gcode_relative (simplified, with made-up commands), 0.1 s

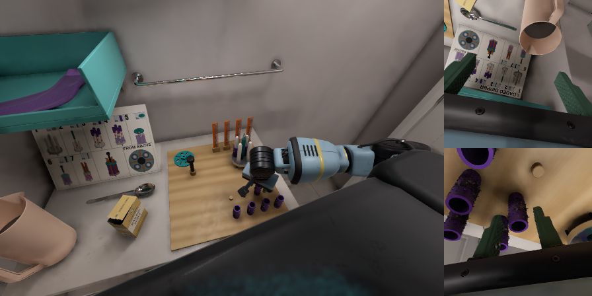R 378 -295 65, 16 -21 -96, 81 59 1, 42. L 355 348 431, 42 0 -91, 0 100 0, 110. Base. Camera 90 -30 642, 65 -26 -71, -37 -93 0

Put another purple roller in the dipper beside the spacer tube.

T1 G91 G1 X0.0 Y0.0 Z0.0 A0.0 B0.0 C0.0 S21.5
